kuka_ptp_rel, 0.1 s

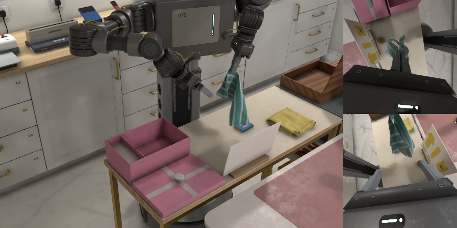R joints 101 42 -97 116 -43 27 73, 447 -86 297, -18 69 -70, 97 25 0, 104. L joints 136 16 -121 120 -37 28 -78, 419 53 342, -4 -25 -97, -99 14 0, 2. Torso joints 771. Base. Camera 1737 -578 1053, -81 23 -54, 28 96 -1

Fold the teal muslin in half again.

R: PTP_REL {A1 -0.32, A2 -1.95, A3 0.01, A4 -1.56, A5 -0.10, A6 0.63, A7 -0.85}
L: GRIP(5.0)
